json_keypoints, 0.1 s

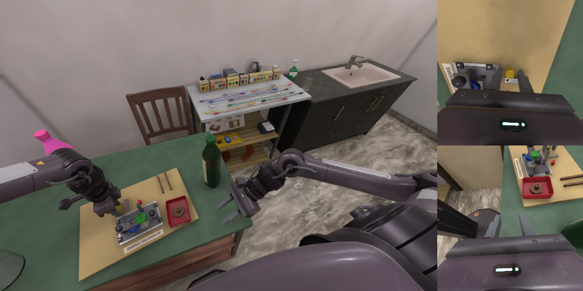R 321 -131 91, 1 77 -64, 100 -1 0, 40. L 514 216 37, 0 0 -100, 100 6 0, 33. Base. Camera 128 -32 666, 62 -27 -73, -40 -92 0
{"right": {"points": [319.7, -222.8, 168.7, 290.6, -130.8, 91.4, 350.6, -131.3, 91.5]}, "left": {"points": [514.1, 215.8, 157.3, 540.8, 217.4, 37.4, 488.2, 214.1, 37.2]}, "base": [0.0, 0.0, 0.000]}

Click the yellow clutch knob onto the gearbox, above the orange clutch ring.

{"right": {"points": [319.7, -222.9, 168.6, 290.6, -130.8, 91.3, 350.6, -131.3, 91.5]}, "left": {"points": [513.9, 215.8, 157.4, 529.3, 216.7, 37.4, 499.5, 214.8, 37.3]}}
